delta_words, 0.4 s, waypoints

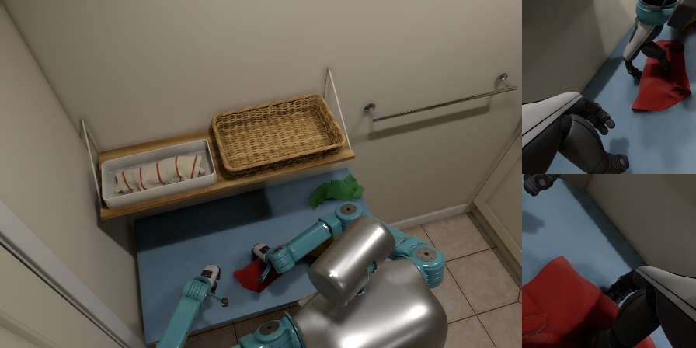R -41 1369 639, 0 100 0, -53 1 84, 55, tips 15 12 124, 21 82 125, 4 82 125. L -204 1299 527, 0 100 0, -10 0 -100, 44, tips 15 -18 124, 21 -76 125, 4 -76 125. Base. Camera 1386, -3 79 61, 100 3 0

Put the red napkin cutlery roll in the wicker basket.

R right 0 close 55t503540490i499473495m500484497 L right 0 open 1t500500500i500500500m500500500 B500500500
